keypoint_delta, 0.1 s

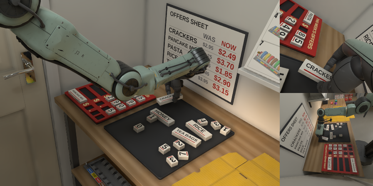R 154 724 1132, -1 100 2, -38 -2 93, 16, tips 20 32 148, 21 81 150, 8 52 84, -13 48 75. Camera 775, 1 53 85, 100 -2 0

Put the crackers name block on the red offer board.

R481495509494500511508501485t501505499i500494499m500500496r500500497
